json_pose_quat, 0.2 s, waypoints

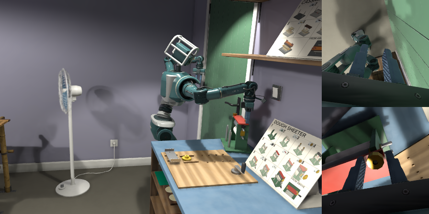R 324 -566 209, 1 0 -100, -41 -91 0, 36. L 329 357 319, -1 0 -100, 86 -52 -1, 27. Base. Camera -511 -1954 630, 20 95 -23, 98 -20 4
{"right": {"position": [0.324, -0.566, 0.209], "rotation": [0.001, -0.977, 0.211, -0.005], "gripper": 0.036}, "left": {"position": [0.329, 0.357, 0.319], "rotation": [0.003, -0.871, -0.491, 0.002], "gripper": 0.027}, "base": [0.000, 0.000, 0.000]}

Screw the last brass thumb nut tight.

{"right": {"rotation": [0.001, -0.978, 0.210, -0.005]}, "left": {"position": [0.329, 0.358, 0.319]}}
